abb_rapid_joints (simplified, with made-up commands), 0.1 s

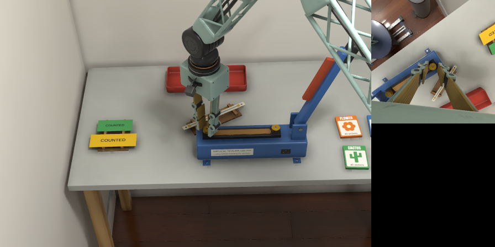R joints 46 45 102 0 33 86, 577 -561 116, 0 0 -100, 75 -66 0, 33. Torso joints 165. Base. Camera 553 740 1486, 5 -69 -72, -100 -1 -5
MoveAbsJ [45.7,44.7,102.2,0.0,33.1,85.7], v10, fine, tool0;
g_MoveTo 32.8;
Set_torso [165.2];
Set_base [0.0,0.0,0.0];

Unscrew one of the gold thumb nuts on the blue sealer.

MoveAbsJ [45.6,44.7,102.2,0.0,33.2,105.7], v10, fine, tool0;
Set_base [-0.2,0.0,0.0];
